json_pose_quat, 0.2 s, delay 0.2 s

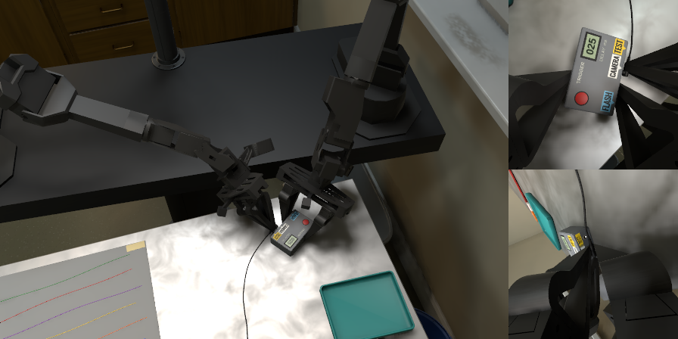R 347 164 19, 56 53 -63, -50 -40 -77, 6. L 361 214 13, 34 -40 -85, -75 -66 0, 49. Camera 808 79 861, -58 7 -81, 17 98 -3
{"right": {"position": [0.347, 0.164, 0.019], "rotation": [0.398, -0.821, 0.378, -0.157], "gripper": 0.006}, "left": {"position": [0.361, 0.214, 0.013], "rotation": [0.115, 0.875, -0.398, 0.248], "gripper": 0.049}}

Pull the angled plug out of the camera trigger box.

{"right": {"position": [0.345, 0.162, 0.020], "rotation": [0.398, -0.820, 0.381, -0.157], "gripper": 0.001}, "left": {"position": [0.361, 0.214, 0.014], "rotation": [0.115, 0.876, -0.398, 0.248], "gripper": 0.044}}
